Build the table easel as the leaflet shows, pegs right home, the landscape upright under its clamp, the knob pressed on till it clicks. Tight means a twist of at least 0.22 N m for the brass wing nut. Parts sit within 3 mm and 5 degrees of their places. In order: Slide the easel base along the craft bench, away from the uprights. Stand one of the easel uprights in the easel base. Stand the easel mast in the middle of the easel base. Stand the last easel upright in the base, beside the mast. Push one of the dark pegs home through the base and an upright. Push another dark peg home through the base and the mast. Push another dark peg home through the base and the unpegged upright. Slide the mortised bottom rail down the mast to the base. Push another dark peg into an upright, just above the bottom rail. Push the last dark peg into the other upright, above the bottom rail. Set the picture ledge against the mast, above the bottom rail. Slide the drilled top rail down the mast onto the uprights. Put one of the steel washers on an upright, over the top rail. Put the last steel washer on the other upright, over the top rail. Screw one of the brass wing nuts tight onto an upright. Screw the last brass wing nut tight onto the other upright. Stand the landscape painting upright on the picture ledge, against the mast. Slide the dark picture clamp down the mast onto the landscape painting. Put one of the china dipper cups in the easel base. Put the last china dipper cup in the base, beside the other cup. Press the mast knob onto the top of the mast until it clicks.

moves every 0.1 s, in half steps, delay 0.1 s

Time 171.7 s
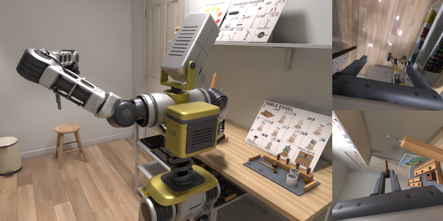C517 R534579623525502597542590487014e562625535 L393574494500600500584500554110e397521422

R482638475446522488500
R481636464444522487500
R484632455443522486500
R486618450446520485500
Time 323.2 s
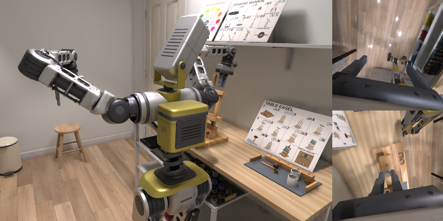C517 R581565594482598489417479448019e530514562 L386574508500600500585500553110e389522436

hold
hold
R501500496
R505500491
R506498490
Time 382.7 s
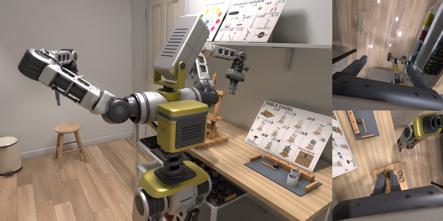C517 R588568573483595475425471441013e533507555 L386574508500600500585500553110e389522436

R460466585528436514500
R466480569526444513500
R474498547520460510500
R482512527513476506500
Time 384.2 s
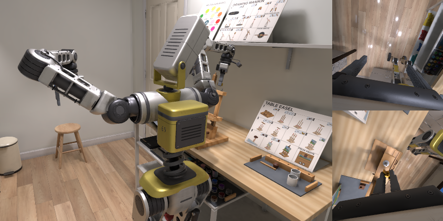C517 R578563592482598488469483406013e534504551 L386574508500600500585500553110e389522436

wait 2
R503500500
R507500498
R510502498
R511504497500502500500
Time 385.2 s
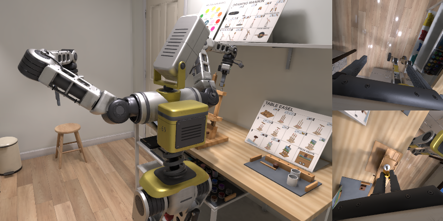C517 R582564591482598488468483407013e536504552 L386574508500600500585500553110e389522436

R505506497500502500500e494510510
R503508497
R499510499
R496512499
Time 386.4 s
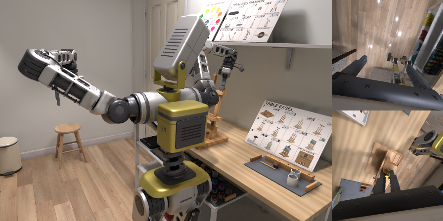C517 R582569590482598489467483407013e534506554 L386574508500600500585500553110e389522436

R500506500485568490500
R500506500481592488500e479532530
R500506500479604487500
R500506500479608487500
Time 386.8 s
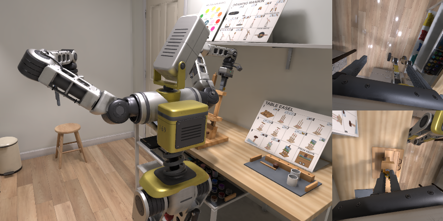C517 R582569590482598488424479438013e529513560 L386574508500600500585500553110e389522436

R499504499479608487500e485538529
R499504499478608489500
R500504500478608489500e496526520
R500504500478608489500e499512510
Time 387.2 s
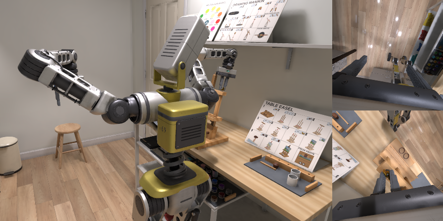C517 R582569590482598488403484516013e527520566 L386574508500600500585500553110e389522436

R499504499479610487500e500504503
R497504500481610488500e501498499
R497504500481610488500e500502503
R499504501481608488500e499504504
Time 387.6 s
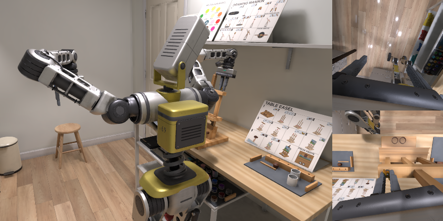C517 R582569590482598488445500583013e526520566 L386574508500600500585500553110e389522436

R499504501481608488500e503500500
R499504501481610488500e503496497
R499504501481610488500e500498500
R499504501481610488500e499500501
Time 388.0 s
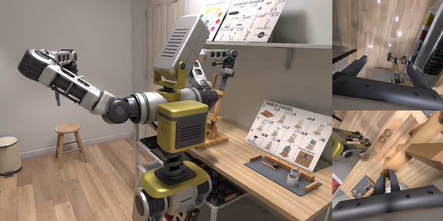C517 R582569590482598488523516596013e527520566 L386574508500600500585500553110e389521436

R499504501481610488500e499502501
R499504501482608487500e499504501
R499504501482608487500e497504500
R500504503482610487500e499502501
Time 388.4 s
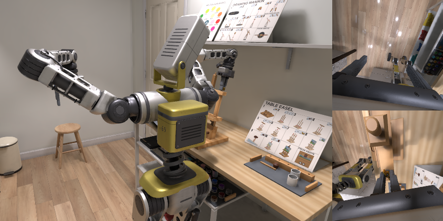C517 R582569590482598488586521546013e526521566 L386574508500600500585500553110e389522436

R500504503484602488500e496506504
R500504503491564492500
R500504503497524497500
hold
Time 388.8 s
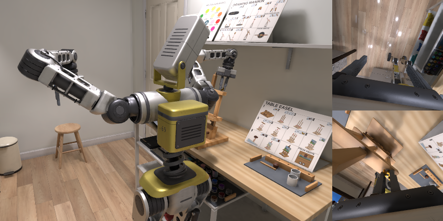C517 R582569590482598488598516488013e526522567 L386574508500600500585500553110e389521436

hold
R500500500500500500500
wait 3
R501500501500500500531
hold
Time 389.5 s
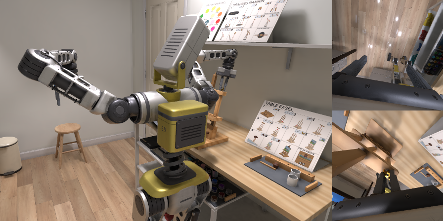C517 R582569590482598488598516488014e526522567 L386574508500600500585500553110e389522436

hold
hold
R500500500500498500500
R500500500507466504500
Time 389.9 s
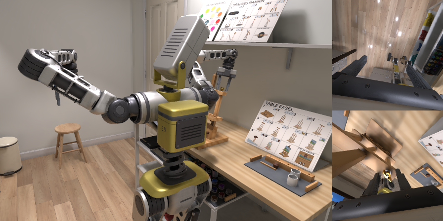C517 R582569590482598488598516488044e526522567 L386574508500600500585500553110e389521436

R499500501515424510500e506472481
R500500500519402512500
R500500500519398512500e512462471
R500500500519398512500
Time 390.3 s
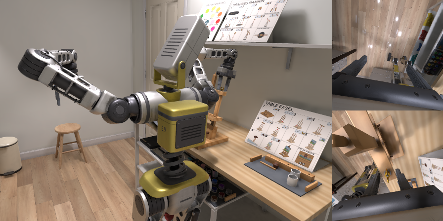C517 R582569590482598489582521553044e528515563 L386574508500600500585500553110e389522436

R500498500519398512500e518464471
R500500500519398512500
R500500500519398512500e525466469
R500500500518398513500
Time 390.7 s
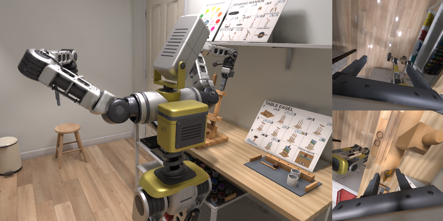C517 R582569590482598489519515597044e533508556 L386574508500600500585500553110e389522436

R500500500518398513500e515482484
R500500500519398512500e503496497
R500500500519398512500e497500500
R499500499519398512500e500500497
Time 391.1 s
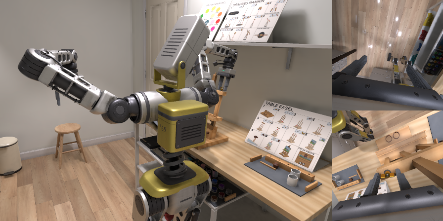C517 R582569590482598488444499583044e535506554 L386574508500600500585500553110e389521436

R500500500519398512500e500500500
R500500500519398512500e500500500
R500500500518402513460e500500500
R500500500512432508460
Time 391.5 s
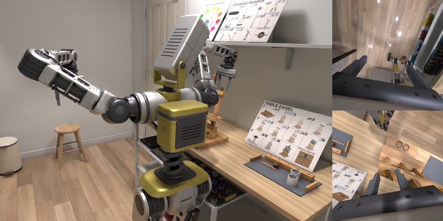C517 R582569590481598488403484520026e535506554 L386574508500600500585500553110e389522436

R500500500506474502474
R500500500500496500500
R500500500499502499500
R500500500493536496500
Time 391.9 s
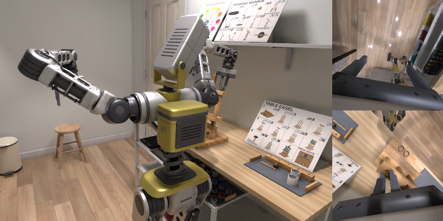C517 R582569590482598488402483508013e535505554 L386574508500600500585500553110e389521436

R500500500487578491500
R500500500481598488500e475532531
R500500500481602488500
R500500500481604488500e482534529
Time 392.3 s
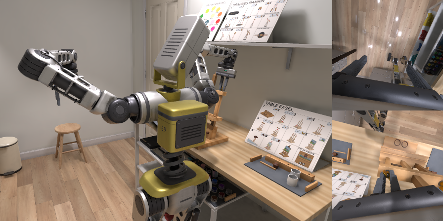C517 R582569590482598488428495569013e530512560 L386574508500600500585500553110e389521436

R500500500481604488500
R500500500481604488500e487536526
R500500500481604488500
R500500500481602488500e496516510
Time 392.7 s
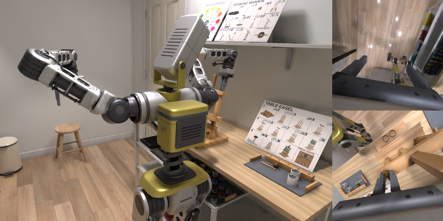C517 R582569590482598488499512599013e526520566 L386574508500600500585500553110e389522436

R500500500481602488500e500502500
R500500500482604487500e500500500
R500500500481604488500e500498500
R500500500481604488500e500500500
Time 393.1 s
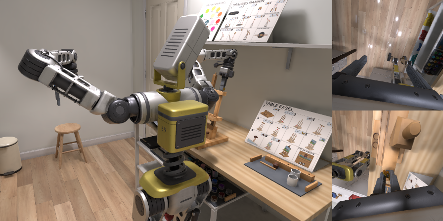C517 R582569590482598488570521568013e526521566 L386574508500600500585500553110e389521436

R500500500482604487500e499502501
R500500500482604487500e500498500
R500500500484602488500e501492496
R500500500488568492500e502492494
